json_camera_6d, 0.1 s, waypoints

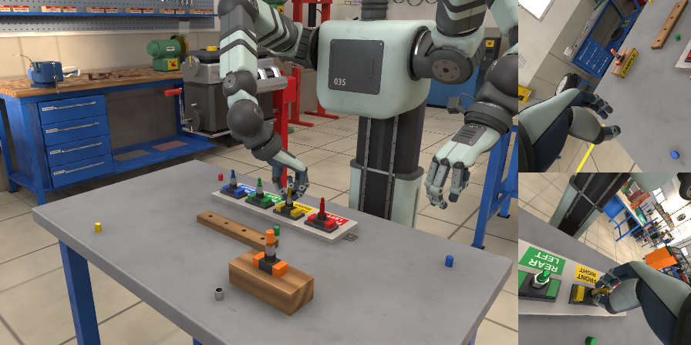R 63 49 905, 0 94 34, 96 -9 26, 6, tips 12 31 103, 20 50 105, 5 50 104, -9 34 52. L 290 39 654, 1 94 35, 84 -19 51, 22, tips 12 -22 105, 20 -56 105, 5 -56 105, -9 -34 55. Base. Camera 411, 0 -94 -34
{"right": {"position": [0.063, 0.049, 0.905], "rotation": [-0.278, -0.330, 0.902, 0.961, -0.093, 0.262], "gripper": 0.006, "thumb": [0.012, 0.031, 0.103], "index": [0.020, 0.050, 0.105], "middle": [0.005, 0.050, 0.104], "ring": [-0.009, 0.034, 0.052]}, "left": {"position": [0.290, 0.039, 0.654], "rotation": [-0.542, -0.287, 0.790, 0.840, -0.191, 0.507], "gripper": 0.022, "thumb": [0.012, -0.022, 0.105], "index": [0.020, -0.056, 0.105], "middle": [0.005, -0.056, 0.105], "ring": [-0.009, -0.034, 0.055]}, "base": [0.000, 0.000, 0.000]}

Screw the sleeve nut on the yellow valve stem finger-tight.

{"right": {"position": [0.063, 0.049, 0.907], "rotation": [0.531, -0.295, 0.794, 0.847, 0.176, -0.501], "gripper": 0.000, "thumb": [0.013, 0.039, 0.101], "index": [0.019, 0.045, 0.104], "middle": [0.005, 0.047, 0.104], "ring": [-0.009, 0.034, 0.049]}, "left": {"position": [0.289, 0.039, 0.654], "rotation": [-0.542, -0.285, 0.790, 0.840, -0.192, 0.507], "gripper": 0.021, "thumb": [0.013, -0.022, 0.104], "index": [0.020, -0.056, 0.105], "middle": [0.005, -0.055, 0.105], "ring": [-0.009, -0.034, 0.055]}, "base": [0.001, 0.000, 0.001]}
